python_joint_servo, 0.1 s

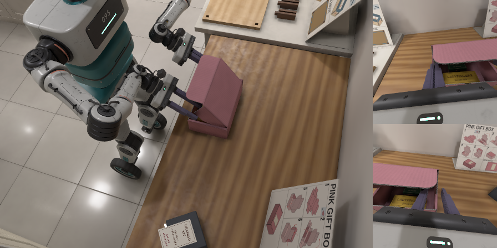R joints 91 24 -123 128 16 -89 122, 484 -83 144, 83 4 -56, 2 -100 -3, 42. L joints 52 39 -87 133 -2 -98 92, 469 137 144, 83 7 -56, 10 -99 3, 2. Torso joints 387. Base. Camera 779 -613 1133, -27 41 -87, 92 39 -10
right.servo_j([1.584, 0.416, -2.142, 2.240, 0.286, -1.546, 2.131])
right.gripper.move(0.042)
left.servo_j([0.909, 0.677, -1.512, 2.328, -0.034, -1.716, 1.605])
left.gripper.move(0.002)
torso.move(0.387)
base.move(0.000, 0.000, 0.000)

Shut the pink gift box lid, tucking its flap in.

right.gripper.move(0.051)
left.servo_j([0.907, 0.677, -1.513, 2.326, -0.037, -1.714, 1.606])
left.gripper.move(0.000)
